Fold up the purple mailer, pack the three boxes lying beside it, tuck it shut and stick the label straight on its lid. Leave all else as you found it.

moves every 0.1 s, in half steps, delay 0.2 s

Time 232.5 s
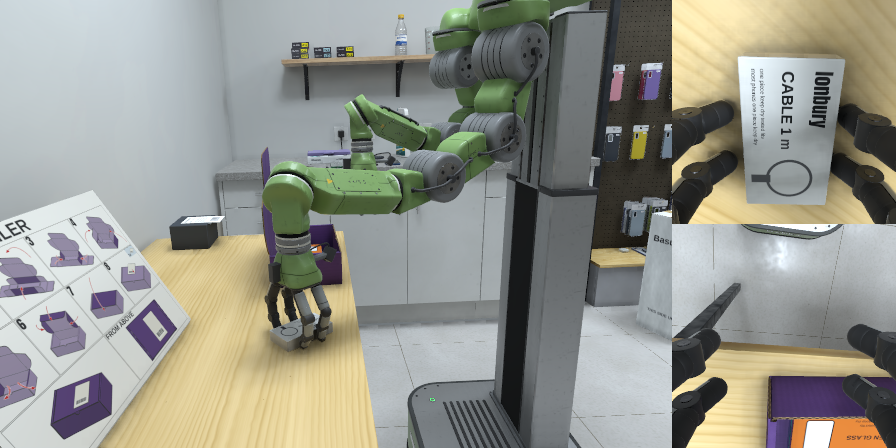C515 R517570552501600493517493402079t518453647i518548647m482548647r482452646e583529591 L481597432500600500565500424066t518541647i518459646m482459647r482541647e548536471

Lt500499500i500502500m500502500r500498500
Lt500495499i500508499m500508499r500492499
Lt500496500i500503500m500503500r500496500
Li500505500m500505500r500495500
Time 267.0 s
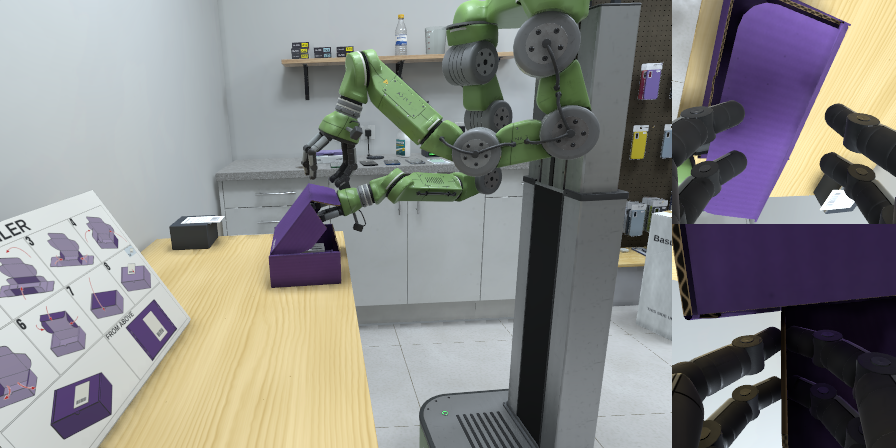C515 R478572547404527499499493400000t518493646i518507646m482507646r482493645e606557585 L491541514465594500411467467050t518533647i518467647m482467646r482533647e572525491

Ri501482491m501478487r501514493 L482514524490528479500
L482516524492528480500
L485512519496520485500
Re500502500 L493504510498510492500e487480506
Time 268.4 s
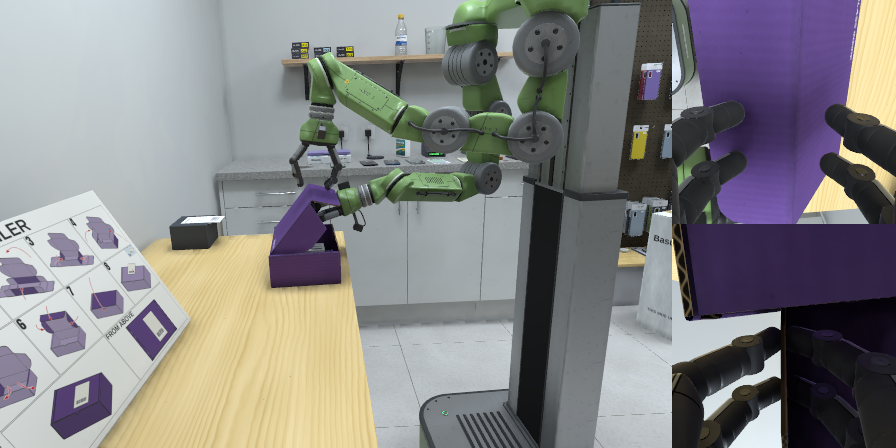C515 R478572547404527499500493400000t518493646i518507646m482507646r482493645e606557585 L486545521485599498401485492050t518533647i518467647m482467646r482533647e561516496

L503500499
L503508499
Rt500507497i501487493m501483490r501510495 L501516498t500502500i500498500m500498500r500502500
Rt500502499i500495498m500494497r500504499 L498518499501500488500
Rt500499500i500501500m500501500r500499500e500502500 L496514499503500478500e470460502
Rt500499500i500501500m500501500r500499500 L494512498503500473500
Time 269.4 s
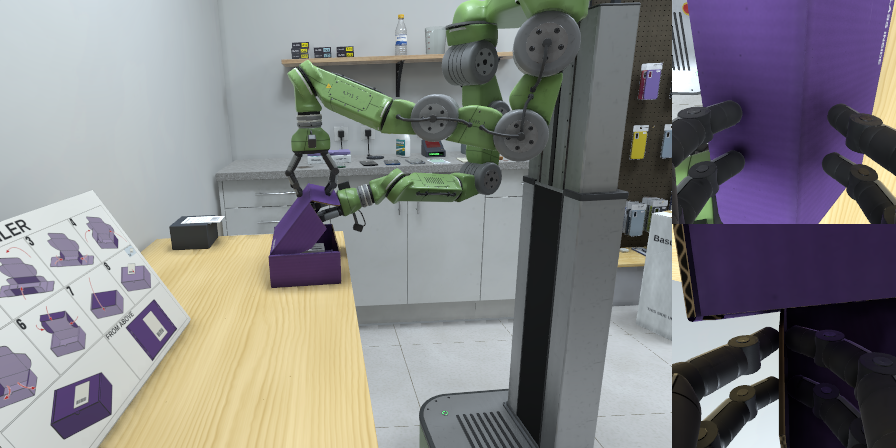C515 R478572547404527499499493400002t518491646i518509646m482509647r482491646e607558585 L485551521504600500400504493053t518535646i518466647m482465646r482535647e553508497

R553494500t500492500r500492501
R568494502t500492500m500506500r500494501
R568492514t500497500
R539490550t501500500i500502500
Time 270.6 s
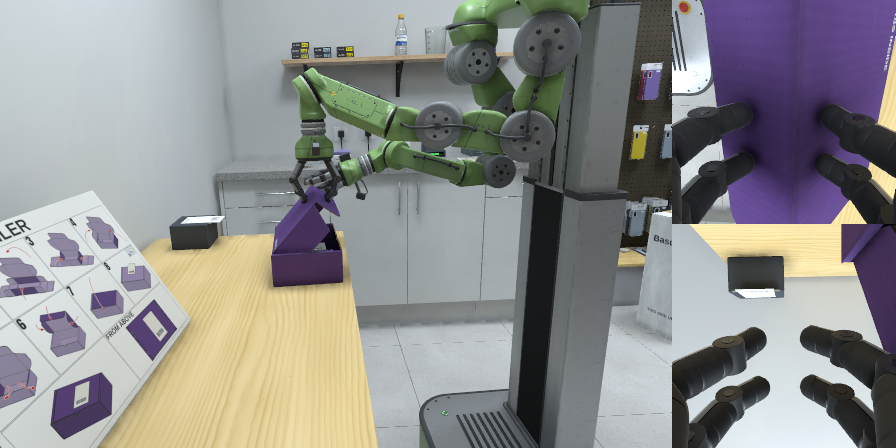C515 R479555569406534495506502400020t518482646i518518646m482518647r482482646e613552580 L487555521497600499400497492040t518529646i518473645m482473646r482529646e558514496

R452482492523476480500 Lt500499500i500500501m500499500r500499500e506490499
R458490487522476481500 Lt500501500i500499500
R463496483522476481500 L504500498499500502500i500498501m500498501r500501501
R466502479519476482500 Lt500502500i500499500
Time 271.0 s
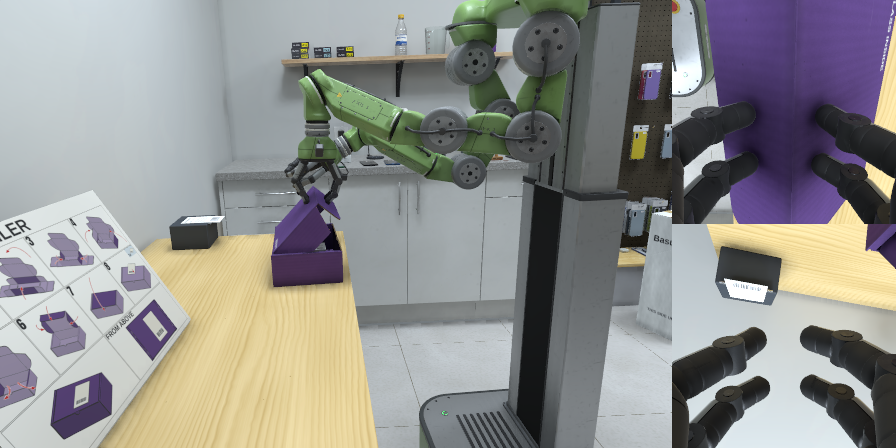C515 R467550570414549487524517404020t518482646i518518646m482518647r482482646e591551578 L487555521495600500400495492037t518527646i518474646m482475645r482527646e560515495

R468504476519474482500 L503500499i500499500m500498500r500501500
R469508474518472483500 Li500499500m500498500
R470512473518472483500
R471516468517472485500 Lt500505501i500494501m500494501r500505501
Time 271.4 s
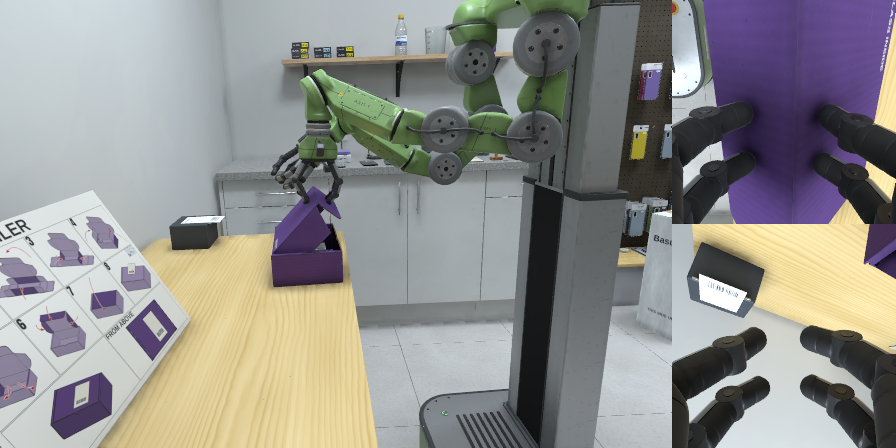C515 R458550565426564480547527416020t518482646i518518646m482518647r482482646e571546578 L488555521495600499400495492040t518529646i518473646m482473646r482529646e560515495

R475516466514472486500 Li500493501r500506501
R486510478509482489500 Li500493500
Li500495500r500502500
Li500499500m500499500
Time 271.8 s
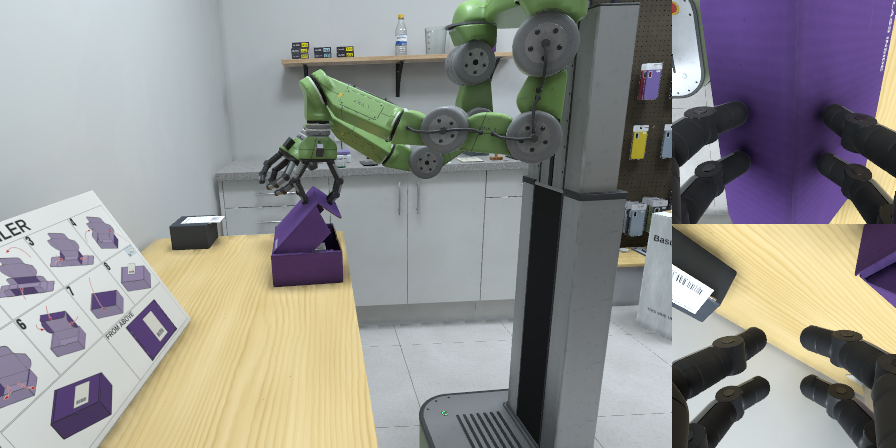C515 R452554559438574474566530431020t518482646i518518646m482518647r482482646e560541577 L487556521495600499400495492050t518533647i518467647m482468647r482533647e560515495

Li500502500
L505498496
R501500498 L507496493
R494504487505490496500 L506496494502500501500
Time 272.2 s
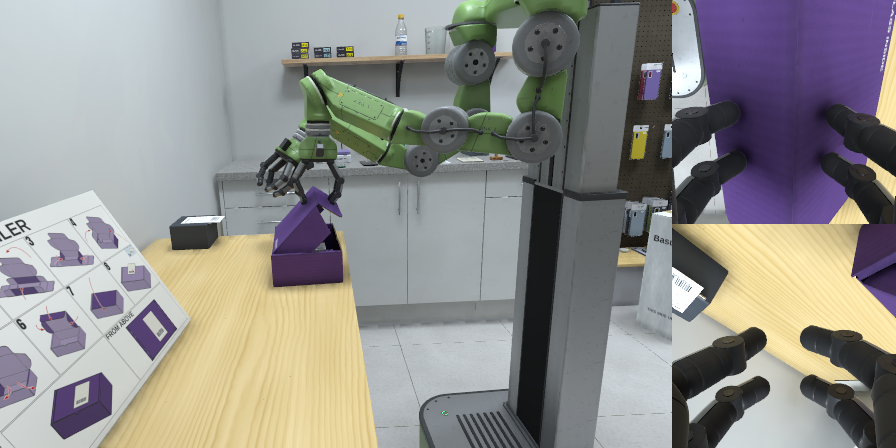C515 R452555558439575474566530432020t518482646i518518646m482518647r482482646e560541577 L488555521495600499400495492052t518533647i518465647m482467647r482534647e560515495

R488510471511478491500 Lr500499500
R481516461512472489500
R477522458512470486500
R478526461512468486500
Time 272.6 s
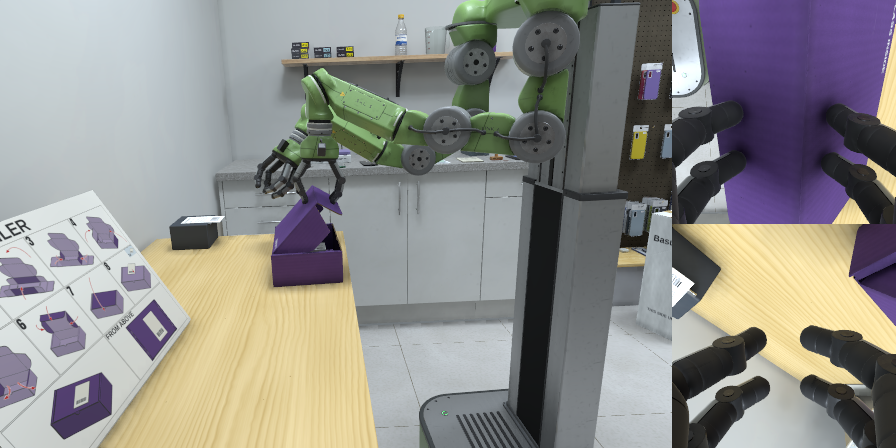C515 R450557554446579472575530440020t518482646i518518646m482518647r482482646e553538576 L488555520494600500400494492051t518534647i518466647m482466647r482534647e561515495

R479528459511466488500
R480528458508466488500 Li500501500
R480528458508466488500
R480530458506466487500
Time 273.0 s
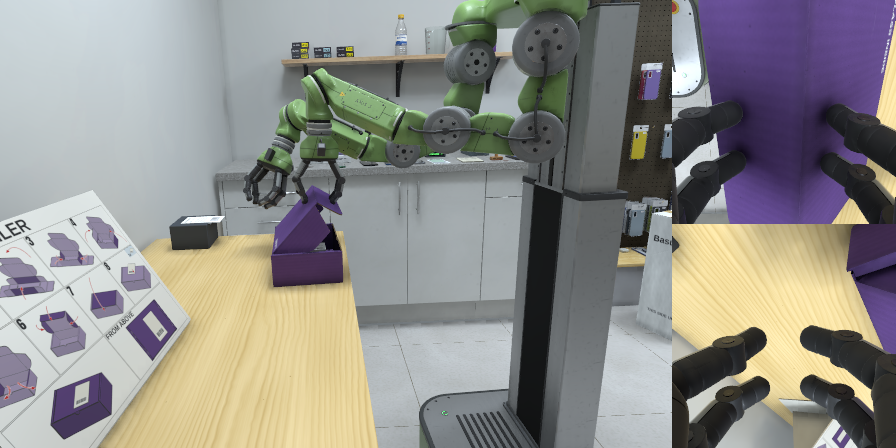C515 R445563545462586467589525463020t518482646i518518646m482518647r482482646e541531573 L488555520494600500400494492051t518534647i518466647m482466647r482534647e561515495

R480532455505466489500
R480532455505466489500 Li500502500
R482532454502466489500
R490522469502476494500
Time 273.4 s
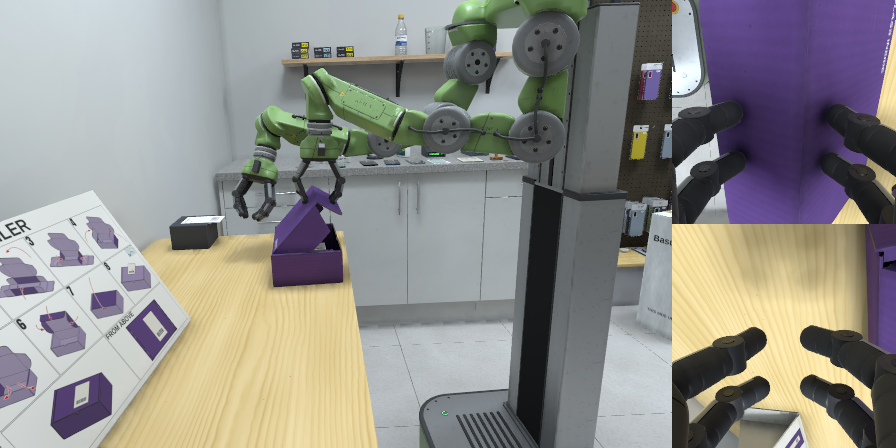C515 R441571536480591463598517489020t518482646i518518646m482518647r482482646e528521569 L488555520494600500400494492051t518534647i518466647m482466647r482534647e561515495

R499508487
hold
hold
hold
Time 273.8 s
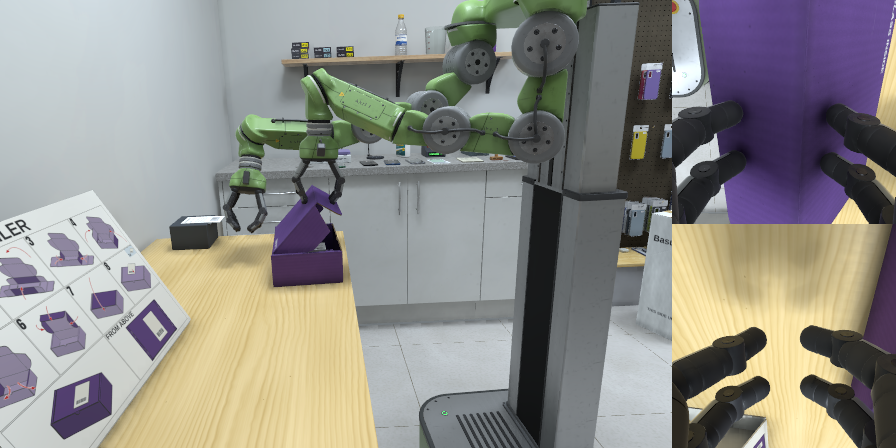C515 R439575530489592462599513503020t518482646i518518646m482518647r482482646e523515567 L488555520494600500400494492051t518534647i518466647m482466647r482533647e561515495

L503500499
R505506496
R519530486500498500500
R531546480 L503500499499500504500t500499500m500501500
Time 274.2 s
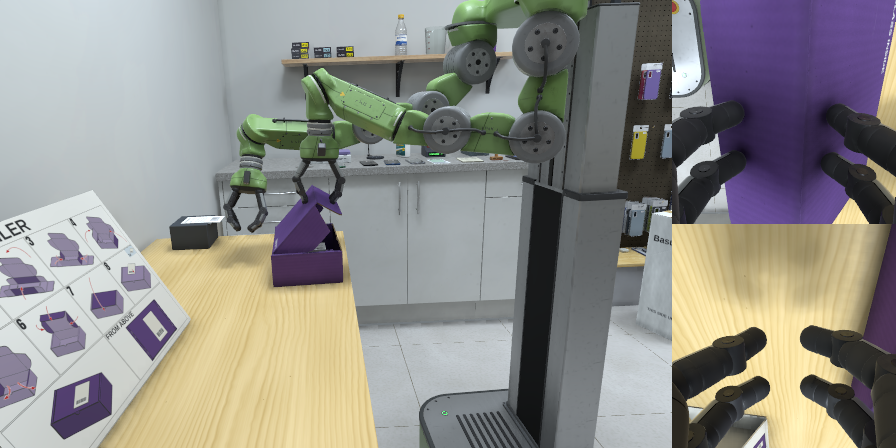C515 R439575531489592462599513503020t518482646i518518646m482518647r482482646e523516567 L488555520494600500400494492051t518534647i518467647m482466647r482534647e561515495

R528538483500498500500 L507504500499498516500
R518520491 L509510501498496528500t500495499i500508499m500507499r500492499
R512508496 L512516501496498531500t500493498i500510498m500510498r500490498
R506500499 L512522501497500529500r500490498
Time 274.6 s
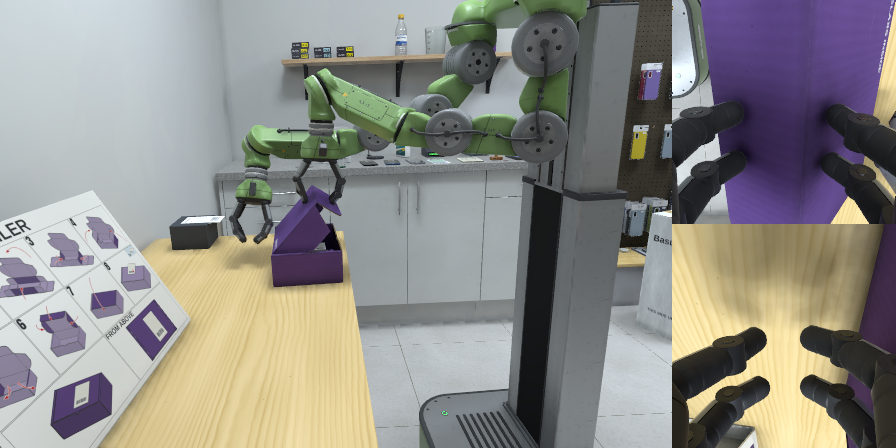C515 R443583527489592462599513504020t518482646i518518646m482518647r482482646e527522565 L489556520487599499401487491050t518533647i518468647m482467647r482534647e566521494

L509524501497500529500t500493499i500507499m500507499r500491498
L507524500497500529500m500504500
L507522500498500528500t500497500
L507520500498500525500i500504499m500504499
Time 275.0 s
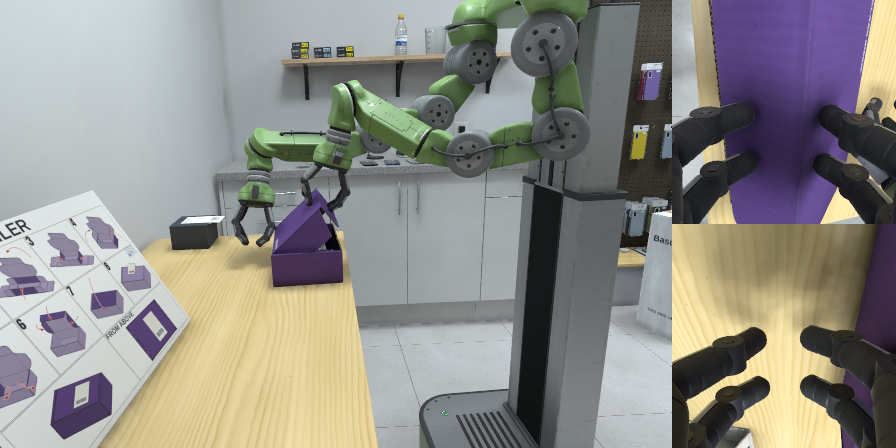C515 R444583527489592462599513504020t518482646i518518646m482518647r482482646e527522565 L490560521465594497407465491036t518527645i518474645m482474645r482527646e577532492

L506518499498500525500r500498500
L506520499497500527500
L507526500496500528500
L512528501497500527500m500502500r500497500
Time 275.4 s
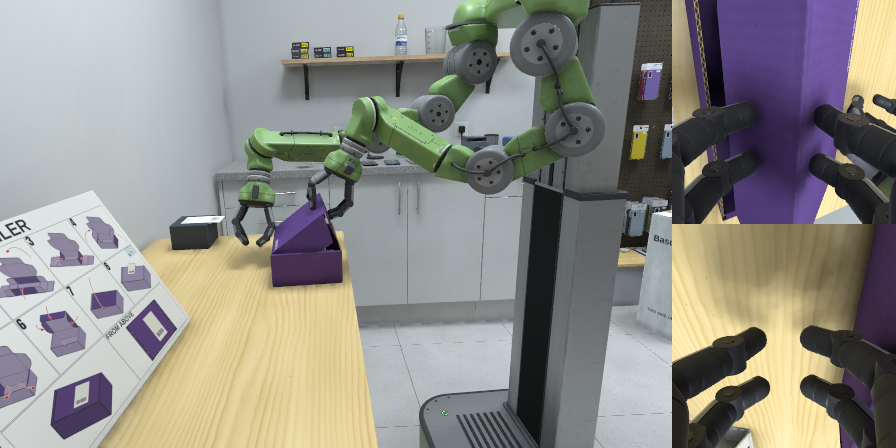C515 R444583527489592462599513504020t518482646i518518646m482518647r482482646e527522565 L490563520448585495415448491034t518525645i518476645m482476645r482525645e587539488

Ri500500501 L514530500498500521500
L513530502
L513528502i500501500
L512524501501500496500m500501500r500498500
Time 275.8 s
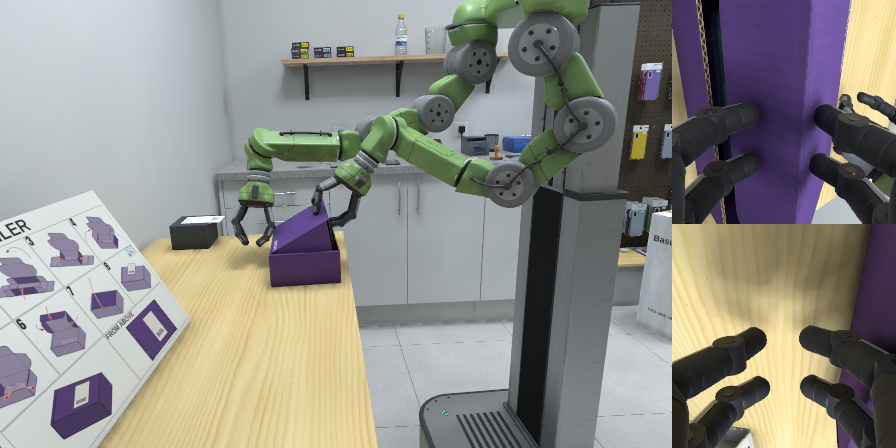C515 R444583527489592462599513504020t518482646i518518646m482518647r482482646e527522565 L493568521435576494425434493033t518526645i518476645m482476645r482525646e595544484

L512516501502500482500t500499500i500501500r500499500
L511510502503500471500t500501500i500499500m500499500r500501500
L511508502503500466500t500502500i500498500m500498500r500501500
R499486504 L512508501502502468500t500499500i500499500m500499500r500499500
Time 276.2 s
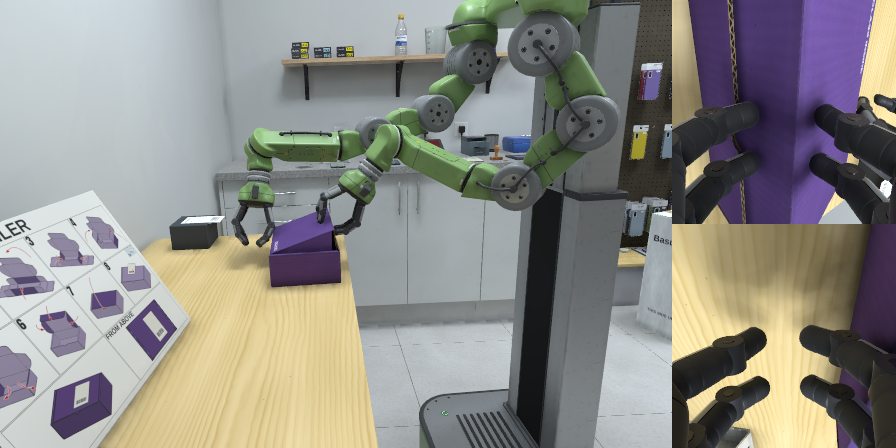C515 R444583527489592462599513504020t518482646i518518647m482518647r482482646e527522565 L495573521441581495420441492033t518526646i518477645m482476646r482526646e593543485

R488452518 L512512501503502478500t500499500i500499500m500499500r500499500
R479430527498504499500t500496500i500504500m500504500r500496500 L512518501502500487500t500503500i500496500m500496500r500502500
R484448528498518499500t500490500i500510500m500509500r500490500 L509522501499500490500r500502499
R493484524498532496500m500509500 L507522500499500490500t500504500
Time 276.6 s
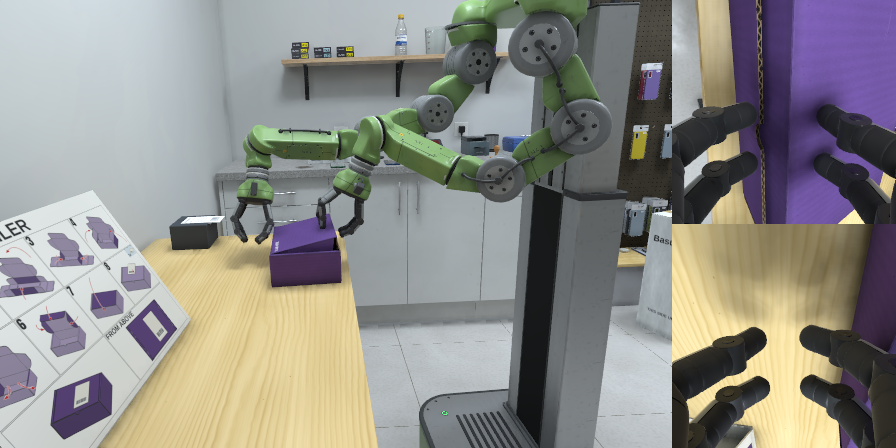C515 R442577529489592462599513503020t518482646i518518647m482519647r482482646e525518567 L497576521458591497410458492036t518528646i518475645m482475646r482529647e589540487

R494498523496536495500 L504520501502500489500t500501500
R493496522495536497500 L501516498501500491500t500499500
R494496523495538497500 Lr500497500
R494496523495538497500
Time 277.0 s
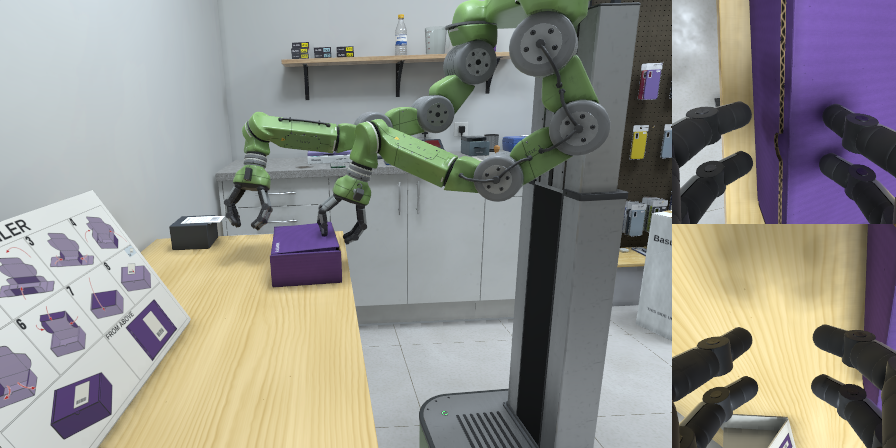C515 R439573535483591463598510481039t518472646i518527647m482527647r482473646e527520569 L498580521464593497407464491044t518531646i518472645m482471646r482533646e587540488

R496496521492536497500 L503500499
R496496521492536497500 L504488501r500497500
R494496523492536497500 L509450501
R496496521492536497500 L501420496501500498500t500498501i500500502m500501501r500498501
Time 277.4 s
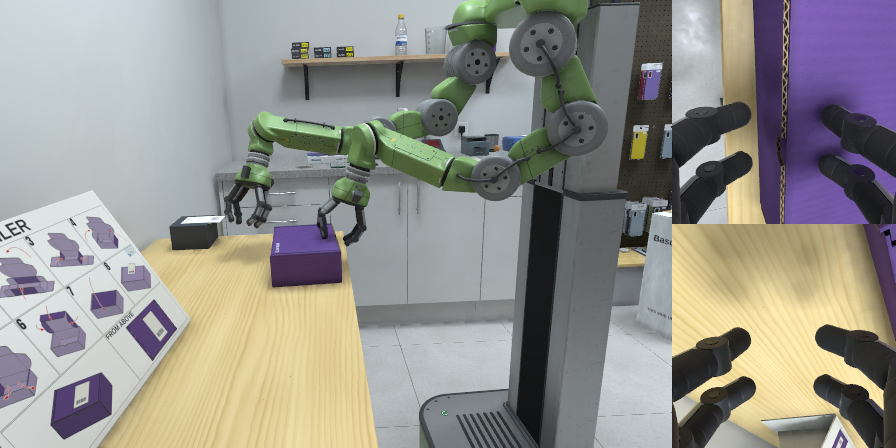C515 R437572539476590464590507457040t518472646i518528647m482528647r482472646e529522571 L498580521465594497407465491043t518530646i518472645m482471646r482532646e586540488

R496498521492536497500 L466432479502500494500t500499500i500502500m500502500r500498500
R494496523489536498500 L431456466499500490500t500501501i500499501m500499501r500501501
R494498523489536498500 L416468461501500488500t500498500i500503500m500503500r500497500
R493498522489534498500 L416470461501500488500t500492498i500510498m500510498r500489498
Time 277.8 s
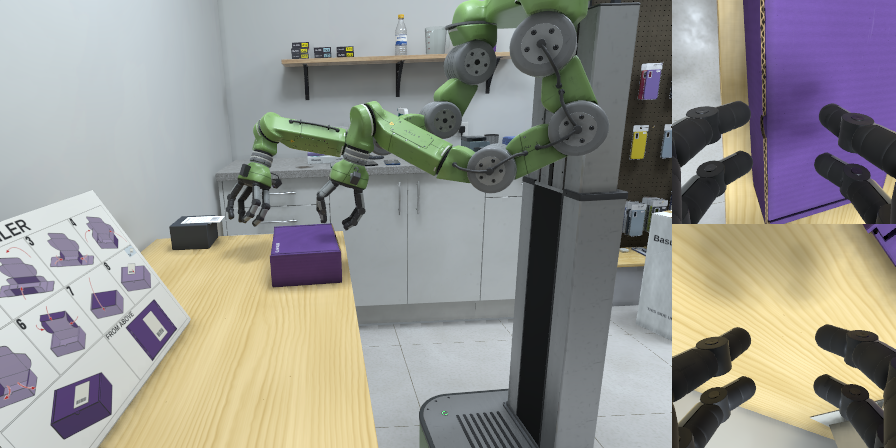C515 R436572544468589466575502434040t518472646i518528647m482528647r482472646e532524572 L496569520467594498406467491041t518529646i518471646m482472646r482529646e582535489

R494498520487534498500 L419470460501500488500t500499500i500501500m500501500r500499500
R496496521487536498500 L420468458501498491500i500497501
R497496522487536498500 L420468458501500491500m500495501
R496494521486534500500 L430472465500500493500
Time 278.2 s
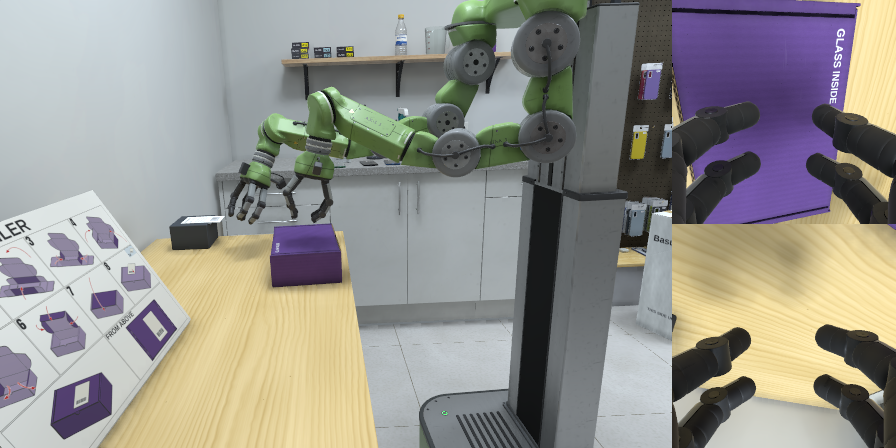C515 R433572550460586468552492415040t518472646i518528647m482528647r482472646e536527575 L476562510478598498403478491033t518526646i518476646m482476646r482524646e558523491

R493496522486534500500 L460484481i500499500
R494498523487534498500
R497496522484534499500 L504498501502500501500
R497494522483532501500
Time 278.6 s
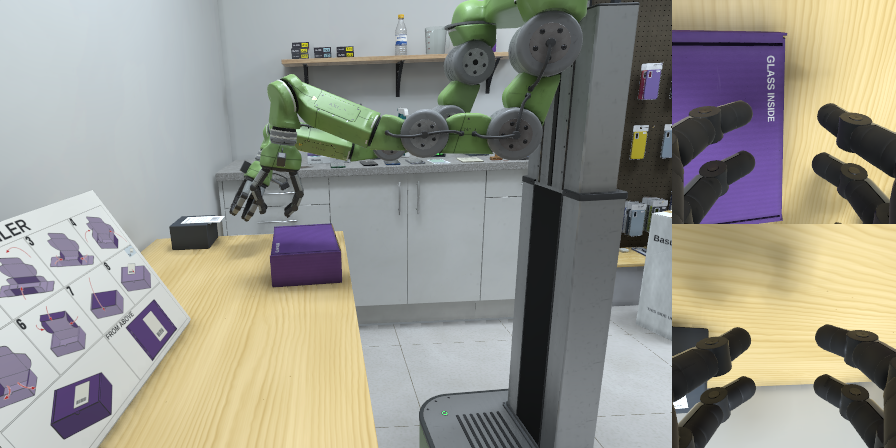C515 R431571555453583470528482406040t518472646i518528647m482528647r482472646e538529576 L463558504483599498402483491040t518528647i518472647m482473646r482528646e548516491

R496494521483532501500
R494498520483532501500
R494500520483532501500
R494496523481532499500
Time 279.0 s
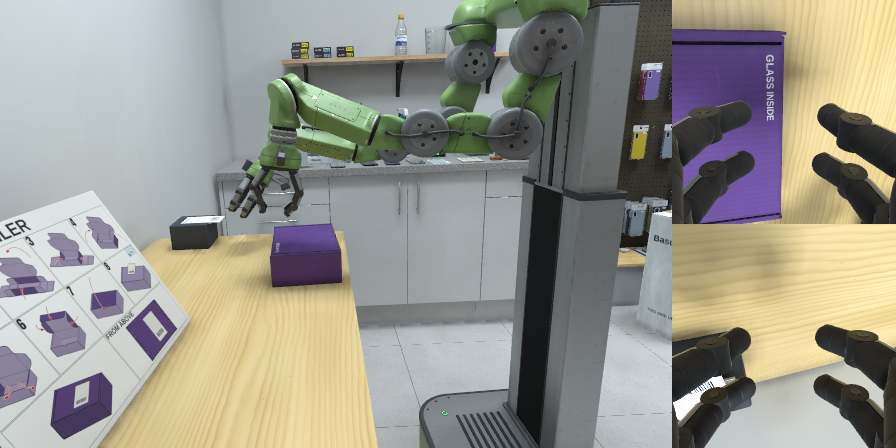C515 R430570559447580472507472404040t518472646i518528647m482528647r482472646e540530577 L464557505483598499402483491040t518528647i518472647m482473646r482528646e548516490

R494496523480532501500
R496494521480532501500
R496496521480532501500
R496496521480530501500
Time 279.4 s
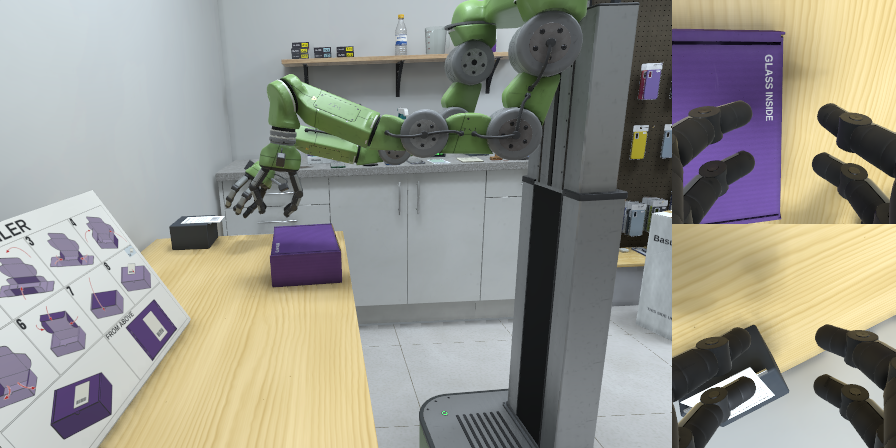C515 R428570565440576475482456412040t518472646i518528647m482528647r482472646e543532579 L464557505483598499402483491040t518528647i518472647m482473646r482528646e548516490

R494498520479530503500
R493498522479530503500
R494498523477530502500
R496494521476528503500
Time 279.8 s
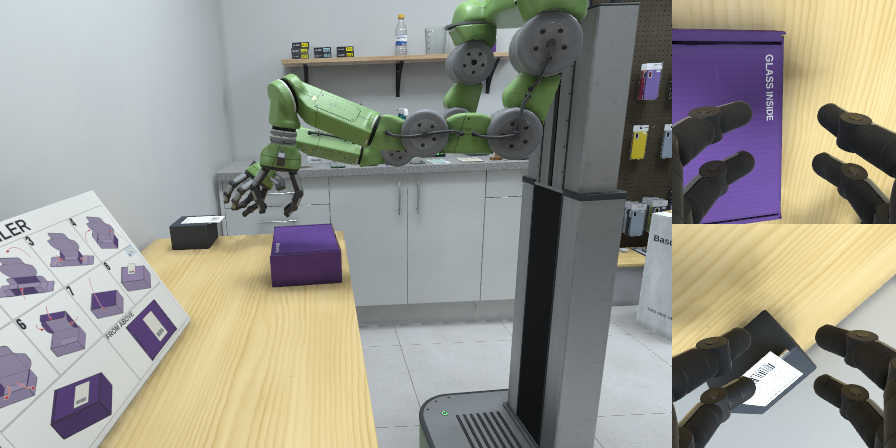C515 R426569569433571478464443426040t518472646i518528647m482528647r482472646e545534580 L464557505483598499402483491040t518528647i518472647m482473646r482528646e548516490

R496496521476528503500
R496496521476528503500
R496496521476528503500
R494496520475528505500
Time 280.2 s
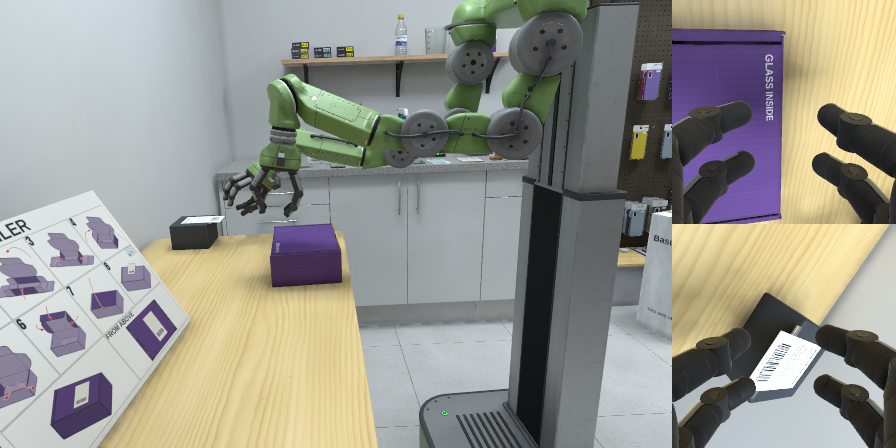C515 R424569574428567480452432444040t518472646i518528647m482528647r482472646e546535581 L464557505483598499402483491040t518528647i518472647m482473646r482528646e548516490

R494496520473526504500
R496496521473526504500
R496496521473526504500
R495496518478522504500
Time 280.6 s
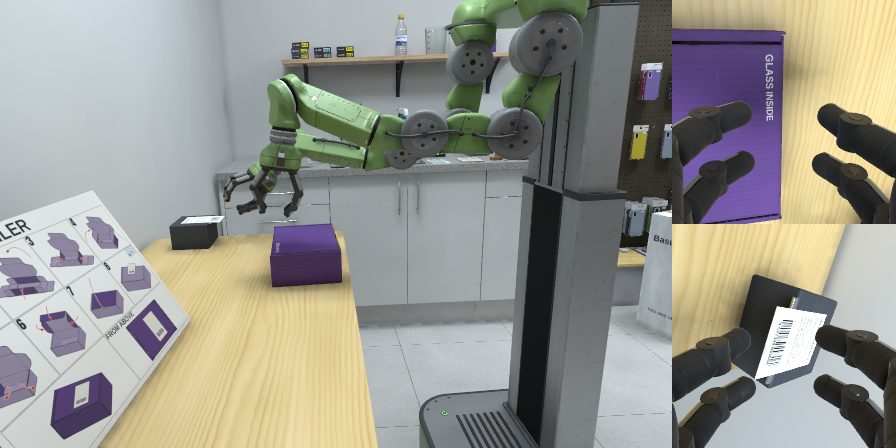C515 R422568579423561483444422472040t518472646i518528647m482528647r482472646e548536582 L464557505483598499402483491040t518528647i518472647m482473646r482528646e548516490

R498498511488512504500
hold
hold
hold
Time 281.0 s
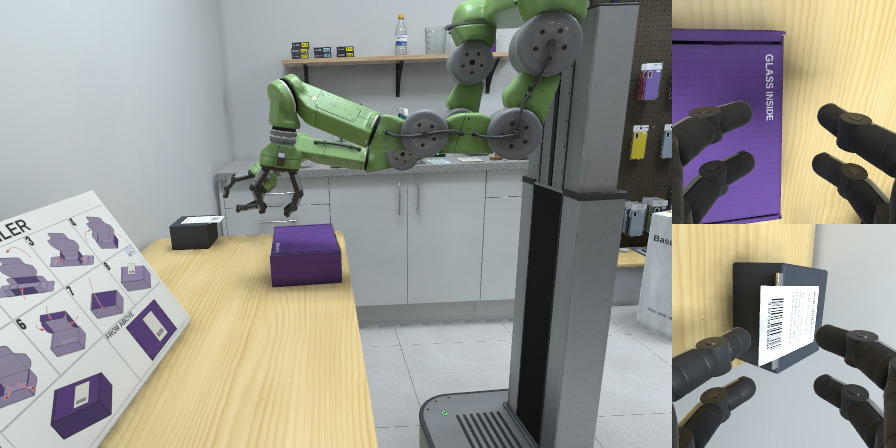C515 R421568583419557486444418490040t518472646i518528647m482528647r482472646e549537583 L464557505483598499402483491040t518528647i518472647m482473646r482528646e548516490

hold
hold
R504496498
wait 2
R498514496497500512500t500501500i500498500m500498500r500501500
R493532496495500526500t500505500i500494500m500495500r500505500
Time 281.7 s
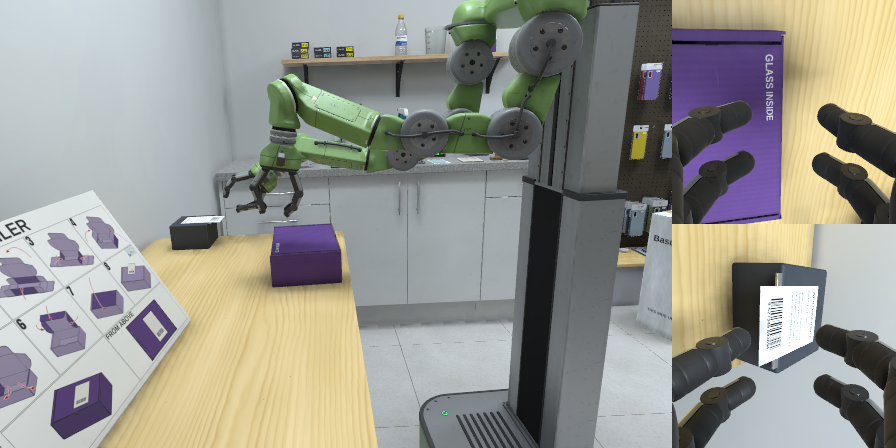C515 R421568582419557486444418490040t518472646i518528647m482528647r482472646e549537583 L464557505483598499402483491040t518528647i518472647m482473646r482528646e548516490

R495542497495500533500m500495500
R494538498494500534500t500505500i500495500m500495500r500505500
R494538498494500534500t500502499i500495498m500496499r500503499
R492536497495502533500t500507498i500489496m500489497r500510497
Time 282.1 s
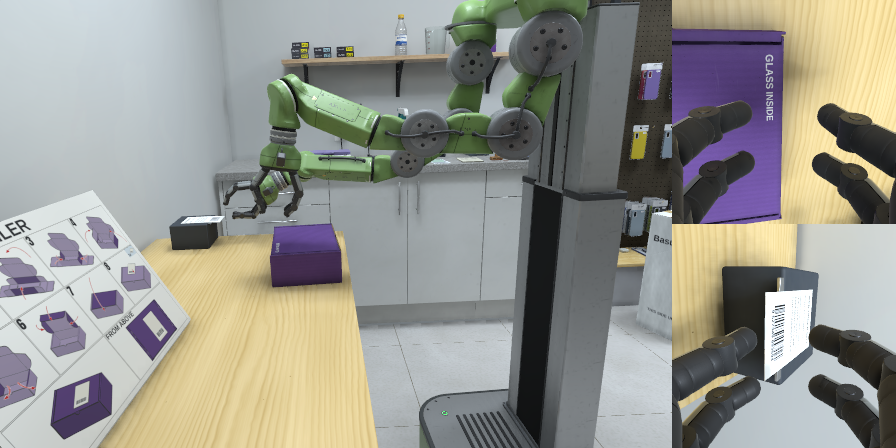C515 R419574582410541484460409493030t518476646i518523647m482524647r482476646e552542583 L464557505483598499402483491040t518528647i518472647m482473646r482528646e548516490

R485524497497502522500t500504500i500495500m500495500r500504500
R476508496498500513500m500497501
R471502493498500511500t500502502r500501502
R476504493499500509500t500502500i500496499m500495499r500504499
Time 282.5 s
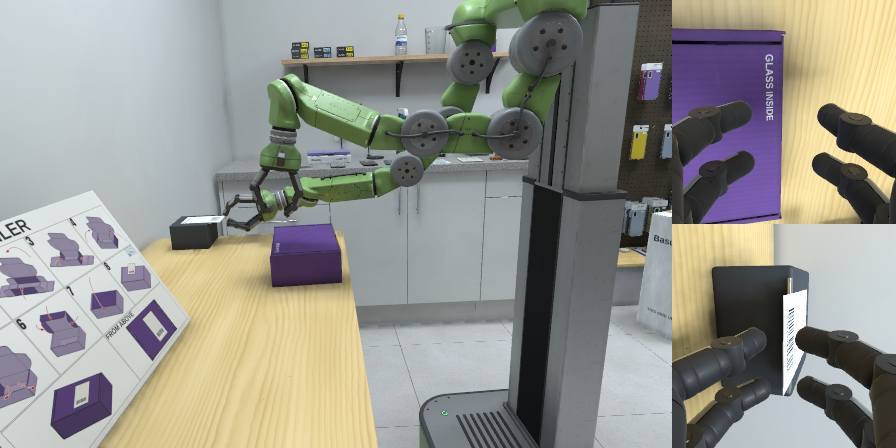C515 R415580581404521483479402497018t518482646i518516646m482517646r482482646e550548583 L464557505483598499402483491040t518528647i518472647m482473646r482528646e548516490

R486500496t500509497i500485495m500485495r500514495
Rt500501500i500501500m500501500r500501500
Rm500504502
Rt500499502i500503503m500503503r500497503
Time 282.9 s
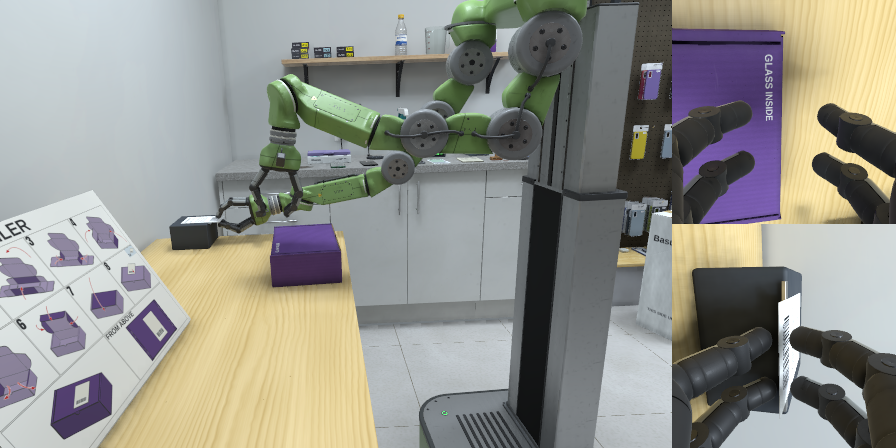C515 R411581581403517483483402497004t518488645i518508644m482508644r482490644e545547583 L464557505483598499402483491040t518528647i518472647m482473646r482528646e548516490

Rt500504501i500498501m500497501r500502501
Rt500505500i500496500m500495500
Rt500506500i500495500m500494500r500505500
Rt500506500i500495500m500494500r500505500
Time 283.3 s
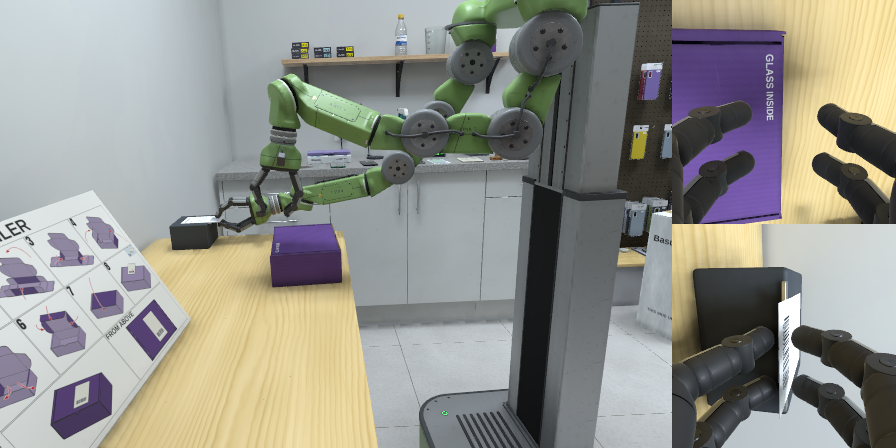C515 R411581581403517483483402497007t518489647i518511647m482511647r482488646e545547583 L464557505483598499402483491040t518528647i518472647m482473646r482528646e548516490

Rt500505500i500495500m500495500r500505500
Rt500504500i500495500r500505500
Rt500504498i500495498m500493497r500504498
Rt500510494i500486492m500484491r500513493
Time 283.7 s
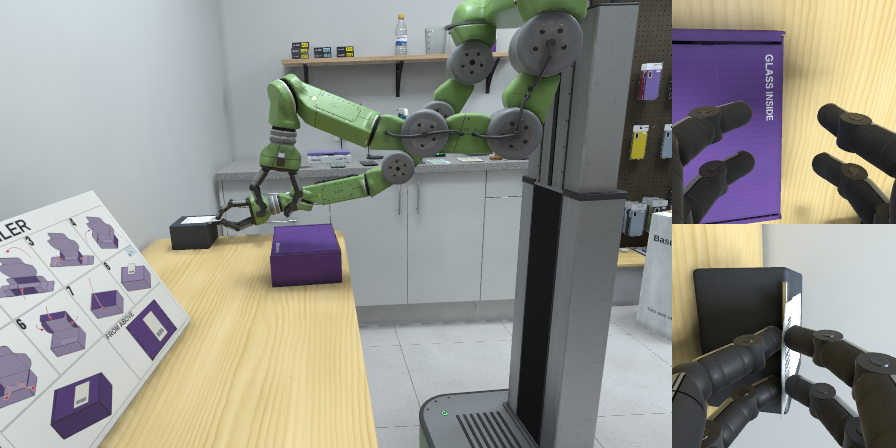C515 R411581581403517483483402497000t518493648i518508647m482507648r482493647e546547583 L464557505483598499402483491040t518528647i518472647m482473646r482528646e548516490

Rt500516491i500478487m500475486r500521488
R506498499t500517490i500476486m500475485r500523487
R523492501i500477487
R545486501t500516491
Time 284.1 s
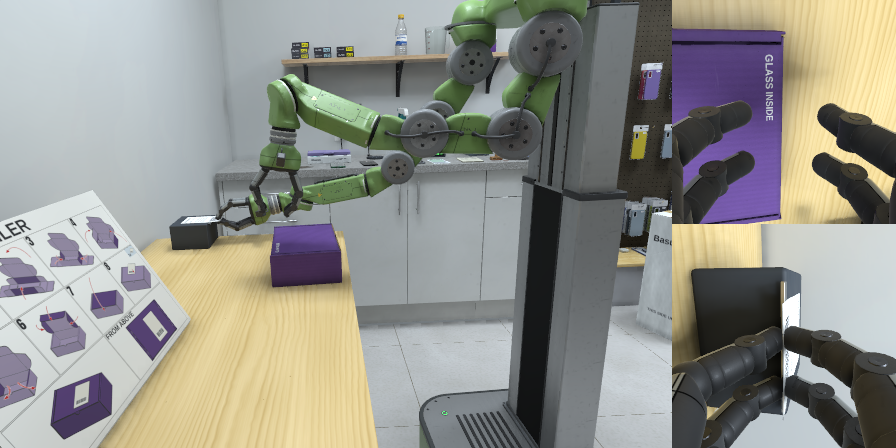C515 R411581581403517483483402497000t518495646i518506646m482506647r482494646e545547583 L464557505483598499402483491040t518528647i518472647m482473646r482528646e548516490

R565470503m500476486r500521488
R567444504t500515492
R562430505
R550430505
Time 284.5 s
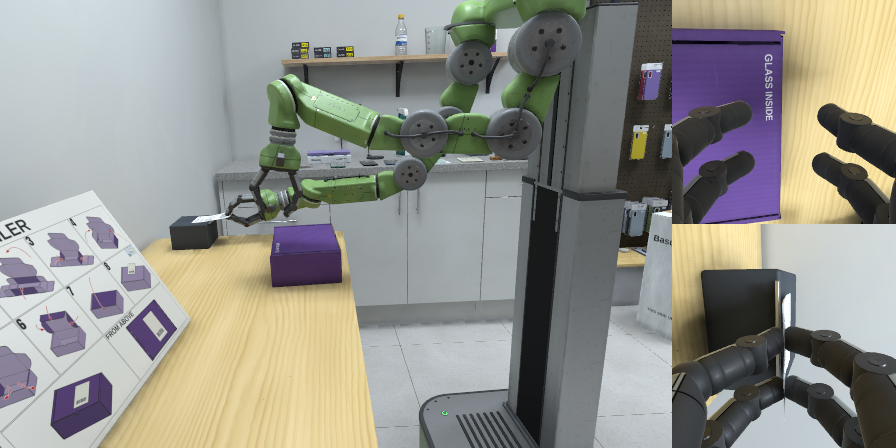C515 R422575581403518483482402497000t518495646i518506646m482505646r482494645e559552582 L464557505483598499402483491040t518528647i518472647m482473646r482528646e548516490

R528454502 L499502497
hold
hold
hold
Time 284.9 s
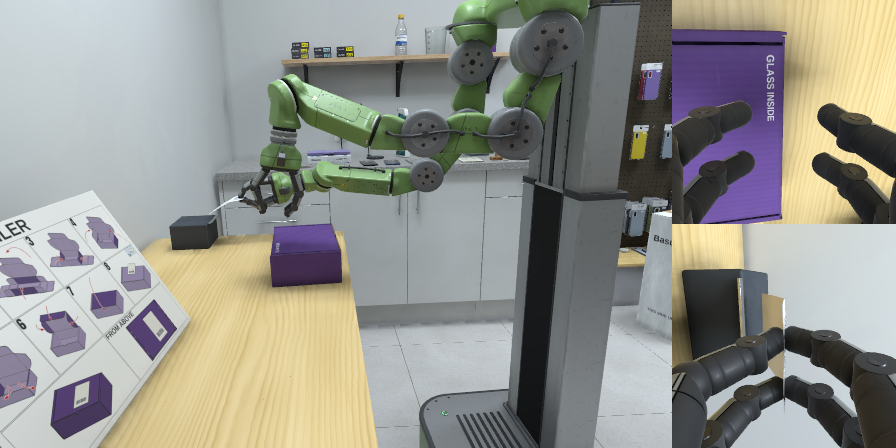C515 R429565582403518483482402497000t518495646i518506646m482505646r482494645e566553582 L464557504483598499402483491040t518528647i518472647m482473646r482528646e548516490

R539488473500500500500 L503498521
R576478447499498497500 L501498539
R591476436499498497500 L501496527
R589476435499498497500
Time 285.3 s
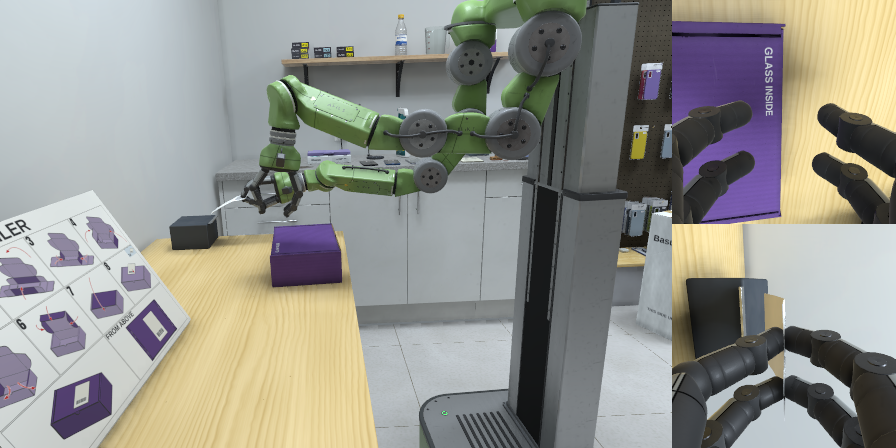C515 R436564577403519483481402497000t518495646i518506646m482505646r482494645e574554580 L463558509483599499402483491040t518528647i518472647m482473646r482528646e547516492

R586480432501498496500
R583484430499496494500 L501500498
R582488427499496494500e568496502
R582490425e564498509
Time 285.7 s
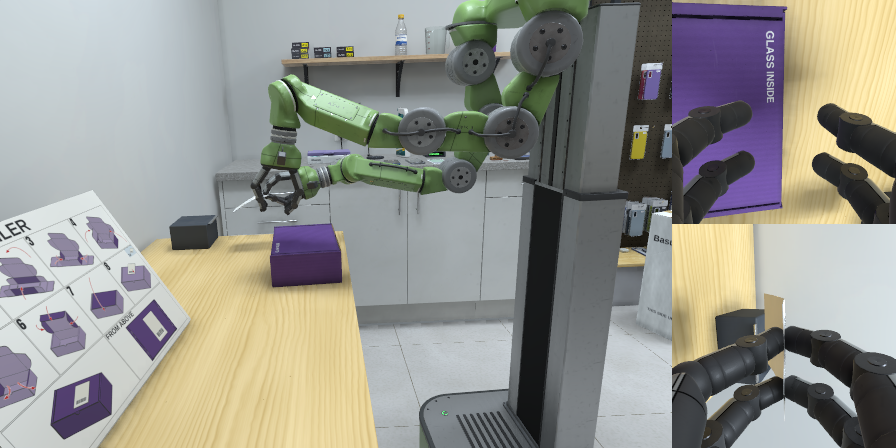C515 R454560563404522481478403497000t518495646i518506646m482505646r482494645e591553578 L463557510483598499402483491040t518528647i518472647m482473646r482528646e547515493

R582494425498498496500
R581496422499496494500
R578500420499496494500
R574506417499496494500
